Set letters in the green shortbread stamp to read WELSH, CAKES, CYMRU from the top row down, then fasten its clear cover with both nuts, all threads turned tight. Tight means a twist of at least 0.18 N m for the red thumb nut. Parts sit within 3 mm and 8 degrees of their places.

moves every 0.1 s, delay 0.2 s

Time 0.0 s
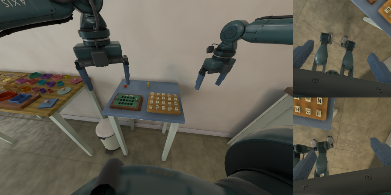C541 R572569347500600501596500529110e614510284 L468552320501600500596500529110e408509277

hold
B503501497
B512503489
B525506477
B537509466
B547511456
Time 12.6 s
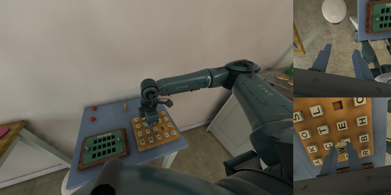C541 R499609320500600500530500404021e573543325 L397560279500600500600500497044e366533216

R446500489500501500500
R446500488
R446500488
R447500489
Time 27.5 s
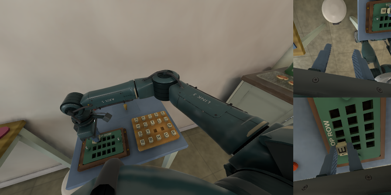C541 R442614306500600500530500405021e515548318 L397560279500600500600500497044e366533216

hold
R500501501
R501503501500501500500
R501505501
R501506500
R500508500
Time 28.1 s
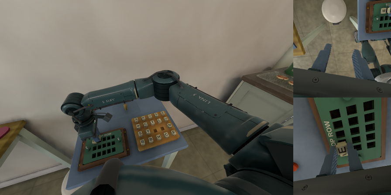C541 R442614307500600500529500404021e515549318 L397560279500600500600500497044e366533216

R500510500
R500510500
R500509500
R500506500
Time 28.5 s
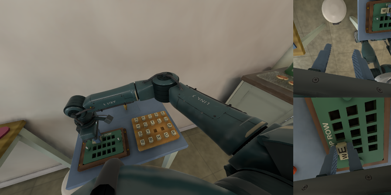C541 R442617307500600500529500404021e515551318 L397560279500600500600500497044e366533216

R500502500
hold
hold
R500501500500500500510
R500501500500500500503
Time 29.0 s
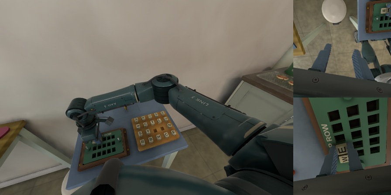C541 R442619307500600500529500404021e515552318 L397560279500600500600500497044e366533216

R500495500
R500482500
R507474503
R519473508
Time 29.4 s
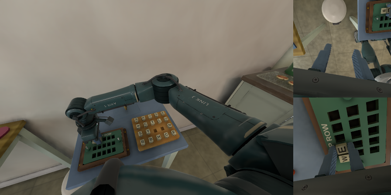C541 R442618306500600500529500404024e515551318 L397560279500600500600500497044e366533216

R533480513500500500508
R545491517
R551499519
R553501520
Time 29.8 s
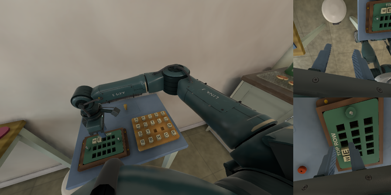C541 R452608310500600501529501404031e523546322 L397560279500600500600500497044e366533216

R553501520
R553501519
R552501519
R552501520e552496498
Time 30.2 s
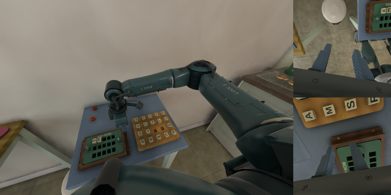C541 R474609319499600501529501404032e546544327 L397560279500600500600500497044e366533216

R552501520e552496493
R552501519e551496489
R552502519
R549504518
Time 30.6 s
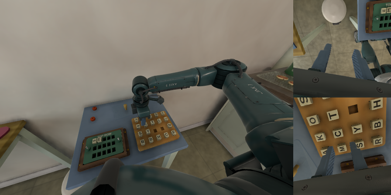C541 R496609327500600500529501404032e568543326 L397560279500600500600500497044e366533216

R540509515
R528517511
R515516506
R506509502
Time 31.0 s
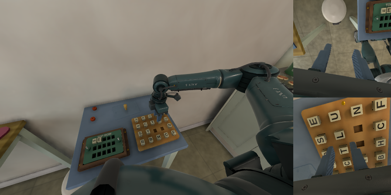C541 R515612334500600501529501404032e587544320 L397560279500600500600500497044e366533216

R501502500500500500500
hold
hold
R499508500
R500516500
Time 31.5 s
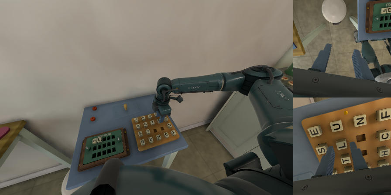C541 R518615335500600500529500404032e590545318 L397560279500600500600500497044e366533216

R500515500
R500507501500500500485
R500503500
hold
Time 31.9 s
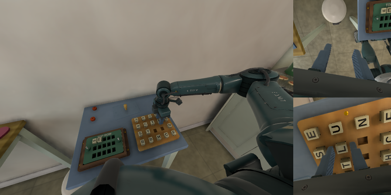C541 R518620335500600500529500404032e589548319 L397560279500600500600500497044e366533216

hold
R500500500
R500499500500500500494
R500497500
R500487500
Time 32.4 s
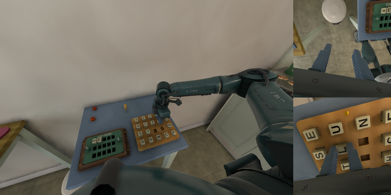C541 R518621335500600500529500404021e589548319 L397560279500600500600500497044e366533216

R499476500
R490468497
R479467492e485483508 Le500500499
R465478487
